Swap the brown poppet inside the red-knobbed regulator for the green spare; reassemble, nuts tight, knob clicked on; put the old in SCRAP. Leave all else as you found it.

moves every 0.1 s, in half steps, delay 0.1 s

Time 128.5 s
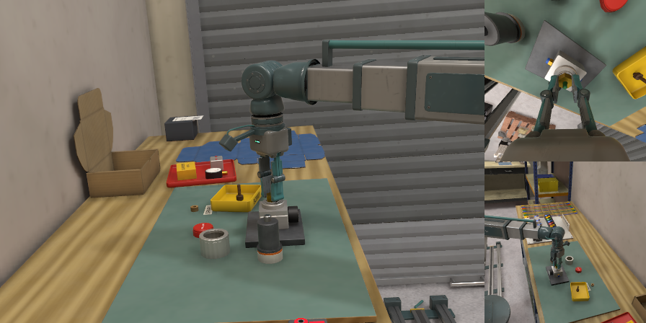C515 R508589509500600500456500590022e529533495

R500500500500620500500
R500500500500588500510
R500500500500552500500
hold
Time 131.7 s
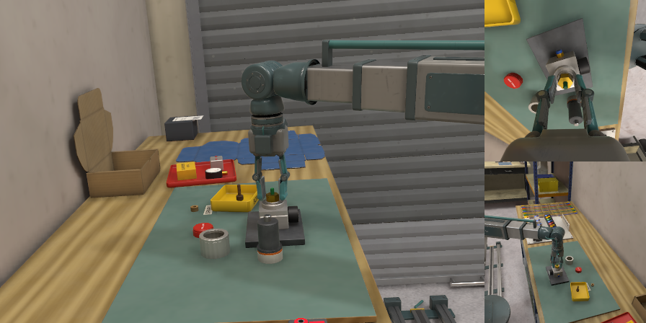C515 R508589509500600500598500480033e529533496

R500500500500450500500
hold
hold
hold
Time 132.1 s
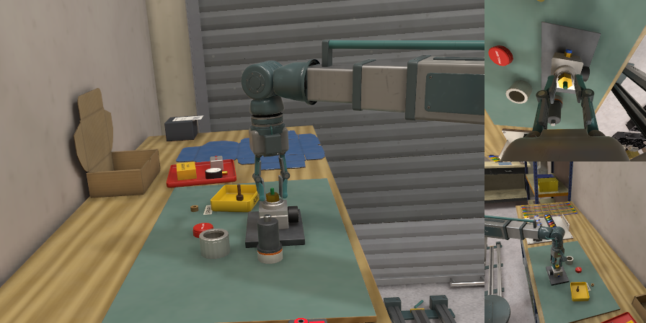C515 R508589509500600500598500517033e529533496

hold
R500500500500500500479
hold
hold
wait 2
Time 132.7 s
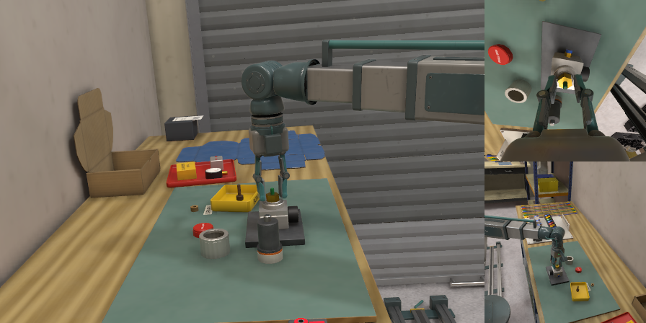C515 R508589509500600500598500518024e529533496

hold
R500500500500508500500
R500500500500546500500
R500500500500592500500
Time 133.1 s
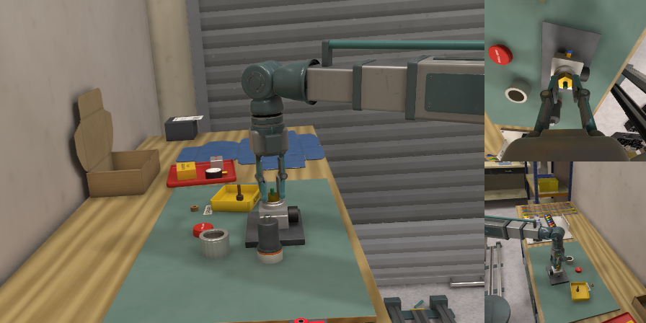C515 R508589509500600500598500518023e529533496

R500500500500628500500
R500500500500644500500
R500500500500650500500
R500500500500652500500
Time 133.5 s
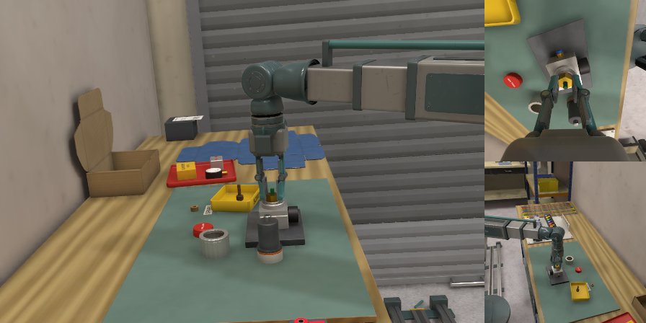C515 R508589509500600500592500462023e529533496

R500500500500654500500
R500500500500654500500
R500500500500654500500
R500500500500654500500
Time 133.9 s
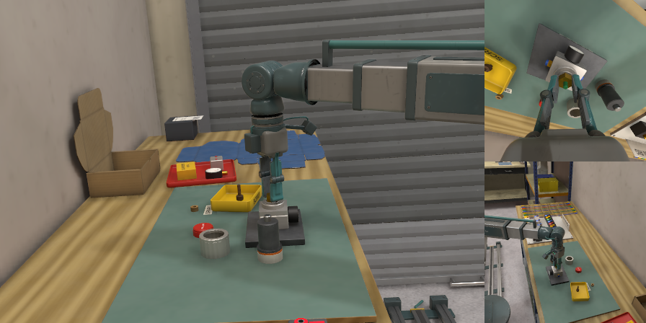C515 R508589509500600500524500403023e529533495

R500500500500654500500
R500500500500654500500
R500500500500652500500
R500500500500652500500
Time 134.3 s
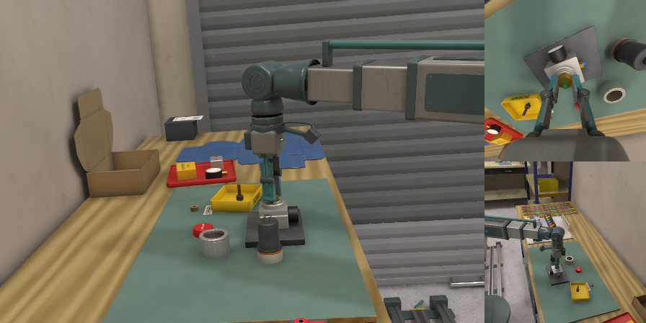C515 R508589509500600500453500412023e529533495

R500500500500654500500
R500500500500654500500
R500500500500654500500
R500500500500654500500
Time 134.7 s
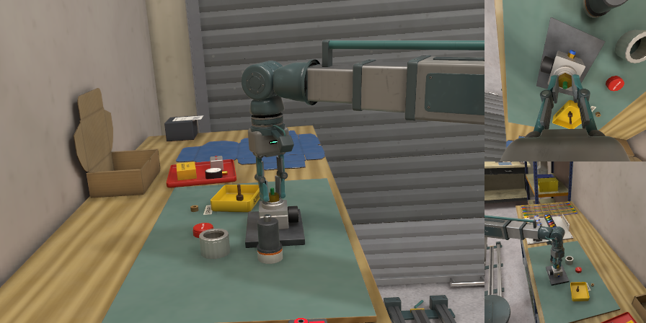C515 R508589509500600500403500476023e529533495

R500500500500654500500
R500500500500654500500
R500500500500654500500
R500500500500654500500
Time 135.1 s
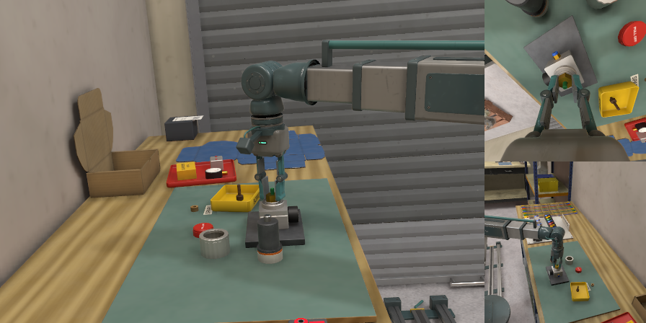C515 R508589509500600500417500556023e529533495

R500500500500654500500
R500500500500650500500
R500500500500630500500
R500500500500604500510
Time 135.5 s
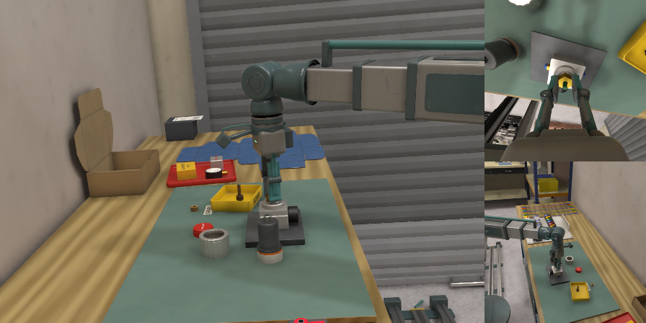C515 R508589509500600500486500599023e529533496

R500500500500568500500
hold
hold
R500500500500496500500
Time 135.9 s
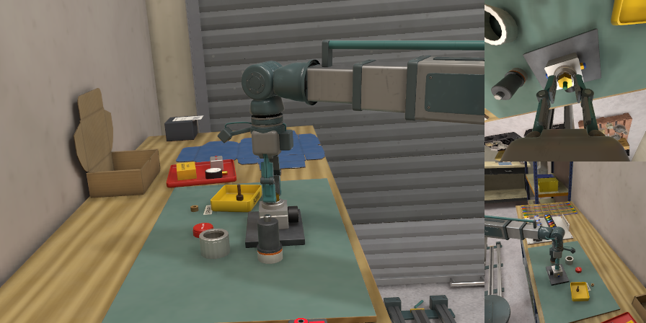C515 R508589509500600500532500595033e529533496

R500500500500454500500
R500500500500408500500
R500500500500372500500
R500500500500356500500
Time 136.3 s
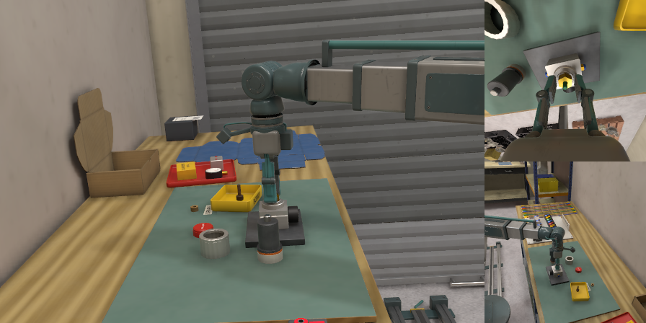C515 R508589509500600500506500600033e529533496

R500500500500350500500
R500500500500348500500
R500500500500346500500
R500500500500346500500
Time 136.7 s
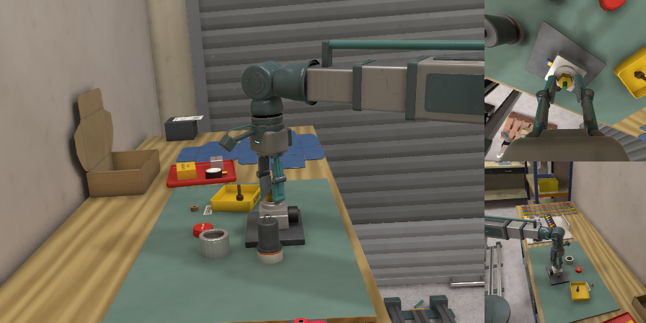C515 R508589509500600500440500580033e529533496

R500500500500346500500
R500500500500346500500
R500500500500346500500
R500500500500348500500
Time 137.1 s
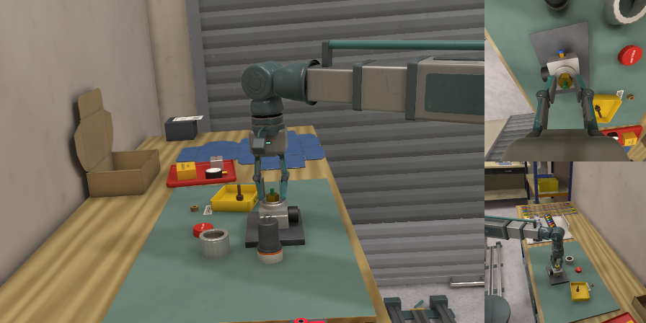C515 R508589509500600500400500508033e529533495

R500500500500348500500
R500500500500348500500
R500500500500346500500
R500500500500346500500
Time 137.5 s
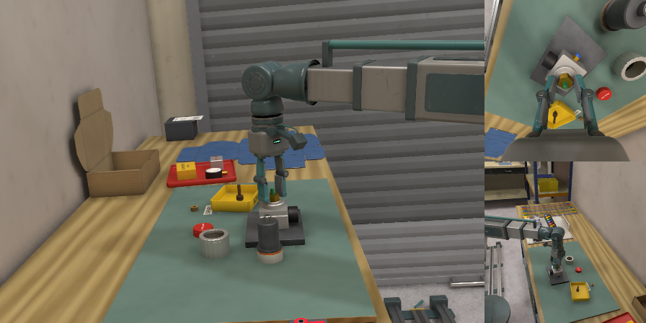C515 R508589509500600500434500425033e529533495

R500500500500346500500
R500500500500346500500
R500500500500346500500
R500500500500346500500
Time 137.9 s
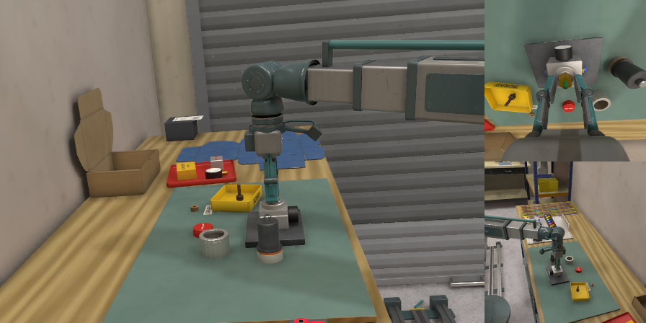C515 R508589509500600500512500401033e529533496

R500500500500348500500
R500500500500348500500
R500500500500346500500
R500500500500350500500
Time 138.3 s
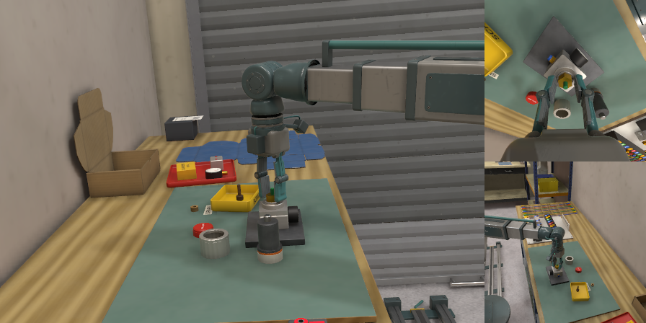C515 R508589509500600500575500434033e529533496

R500500500500368500500
R500500500500394500500
R500500500500432500500
hold
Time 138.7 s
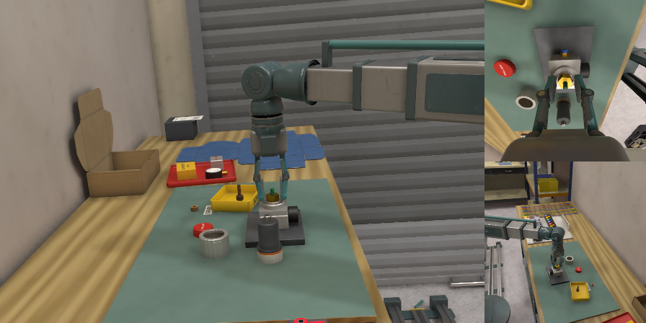C515 R508589509500600500600500503033e529533496

hold
hold
hold
hold
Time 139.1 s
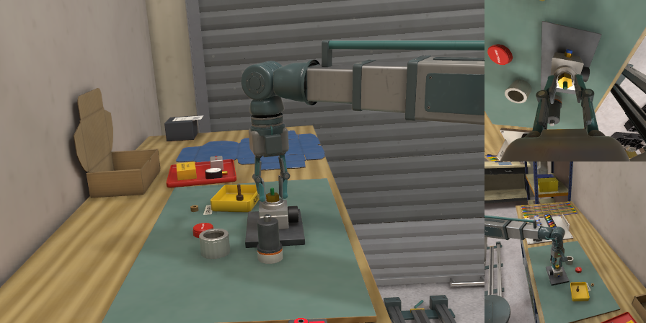C515 R508589509500600500598500518033e529533496

R500500500500500500479
hold
hold
hold
hold
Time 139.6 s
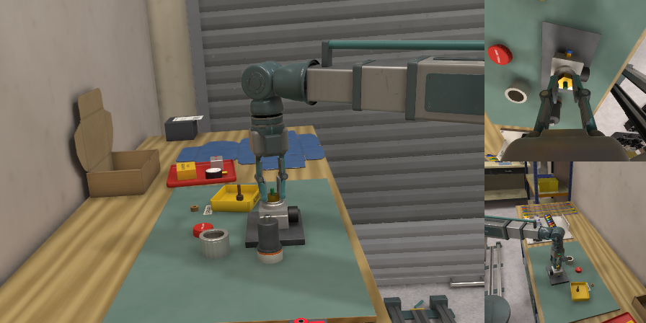C515 R508589509500600500598500518024e529533496

hold
R500500500500524500500
R500500500500570500500
R500500500500612500500
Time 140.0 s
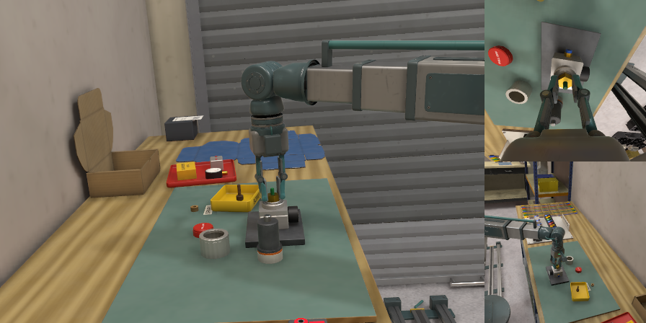C515 R508589509500600500600500507022e529533496

R500500500500638500500
R500500500500648500500
R500500500500652500500
R500500500500654500500
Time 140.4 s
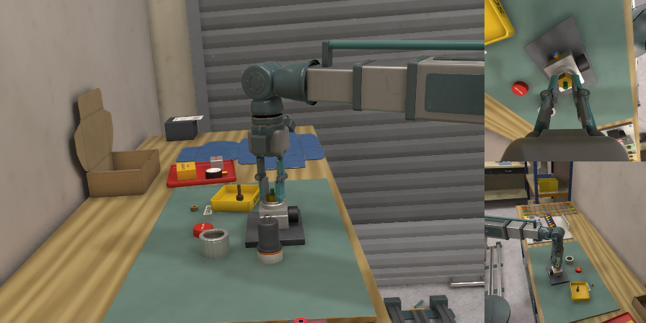C515 R508589509500600500576500436022e529534496

R500500500500654500500
R500500500500654500500
R500500500500652500500
R500500500500652500500
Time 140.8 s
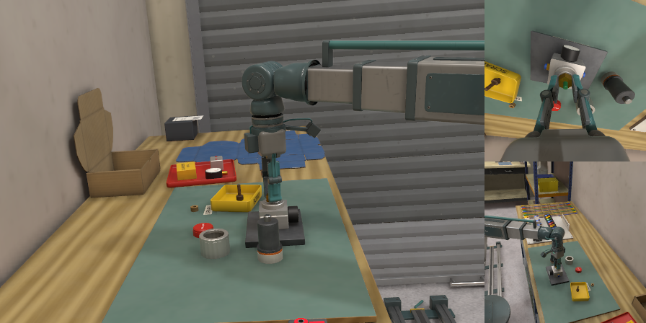C515 R508589509500600500514500401022e530534496

R500500500500654500500
R500500500500654500500
R500500500500654500500
R500500500500636500500
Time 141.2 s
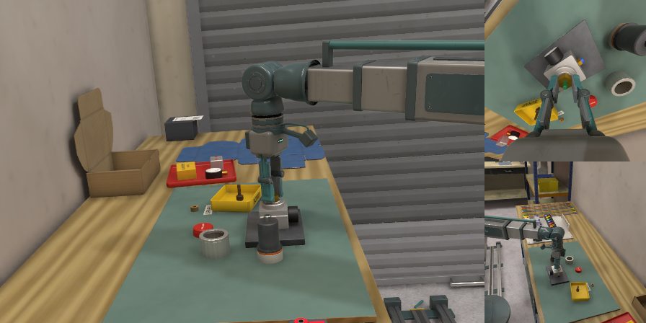C515 R508589509500600500428500430022e530534495

R500500500500608500500
R500500500500580500500
R500500500500562500500
R500500500500554500500
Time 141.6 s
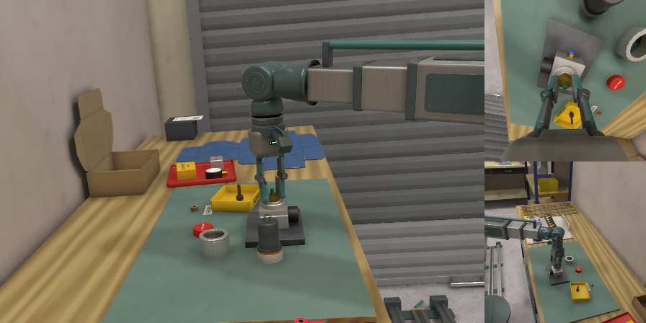C515 R508589509500600500404500472022e530534495

R500500500500550500500
R500500500500566500500
R500500500500596500500
R500500500500626500500
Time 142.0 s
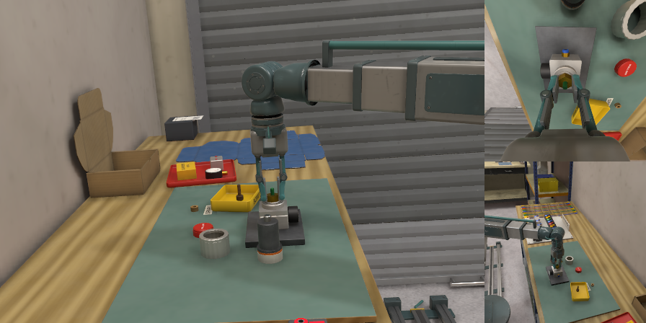C515 R508589509500600500400500504022e529534495

R500500500500644500500
R500500500500650500500
R500500500500652500500
R500500500500654500500
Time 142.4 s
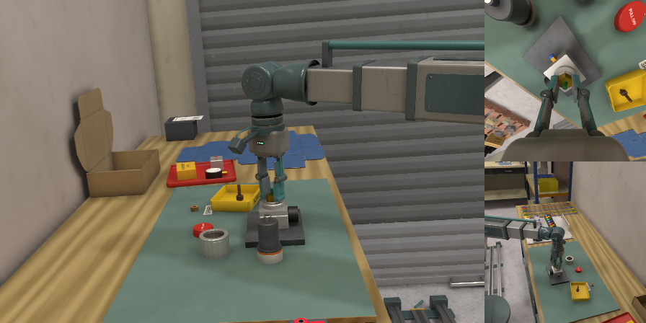C515 R508589509500600500430500572022e529534495

R500500500500654500500
R500500500500642500500
R500500500500620500500
R500500500500586500500
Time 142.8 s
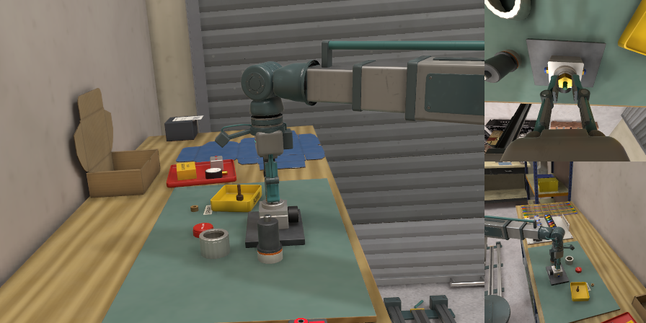C515 R508589509500600500504500600022e529534495

R500500500500550500500
R500500500500524500500
hold
hold
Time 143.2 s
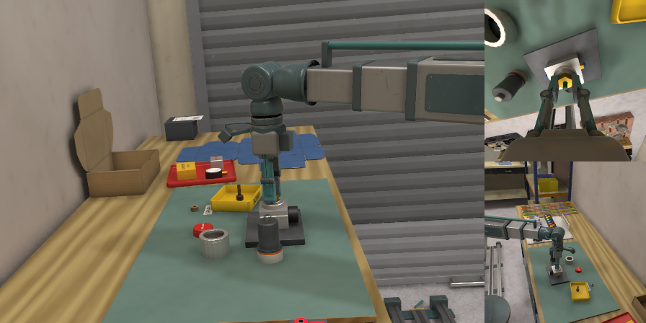C515 R508589509500600500533500594022e529534496

hold
R500500500500500500510
hold
hold
R500500500500492500500
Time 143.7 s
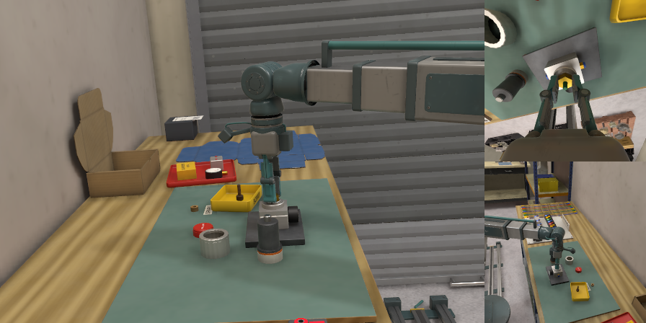C515 R508589509500600500533500594032e529534496

R500500500500454500500
R500500500500408500500
R500500500500372500500
R500500500500356500500
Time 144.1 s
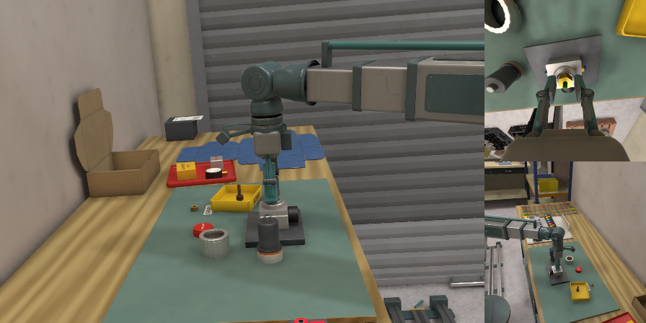C515 R508589509500600500506500600033e529534495

R500500500500350500500
R500500500500348500500
R500500500500346500500
R500500500500346500500
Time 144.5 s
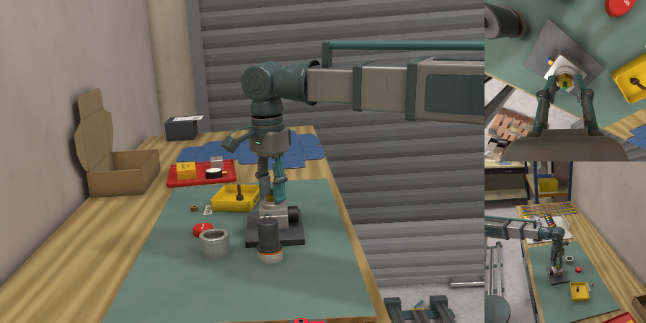C515 R508589509500600500432500573033e529534495

R500500500500346500500
R500500500500346500500
R500500500500346500500
R500500500500346500500
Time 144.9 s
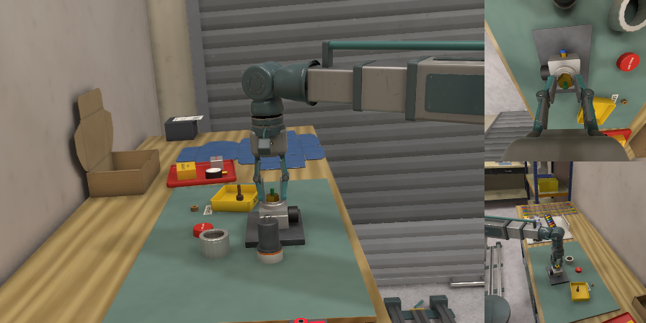C515 R508589509500600500400500498033e529534495

R500500500500348500500
R500500500500348500500
R500500500500348500500
R500500500500346500500
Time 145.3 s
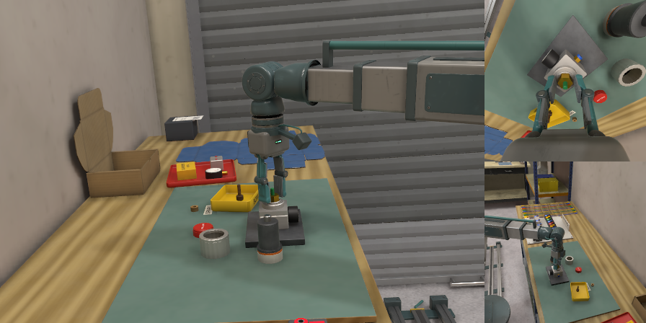C515 R508589509500600500434500425033e530534495

R500500500500346500500
R500500500502346499500
R500500500502346499500
R500500500502346499500
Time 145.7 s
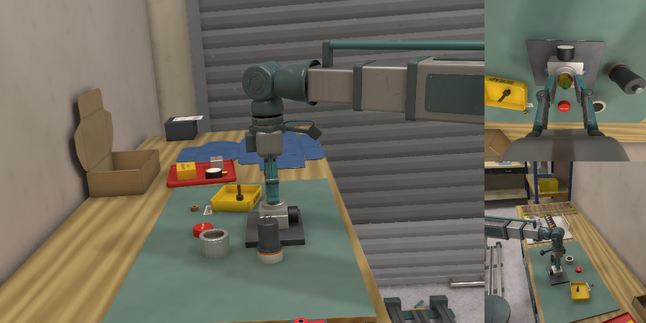C515 R508589509500600500512500401033e530534496

R500500500500346500500
R500500500500346500500
R500500500500348500500
R500500500500350500500
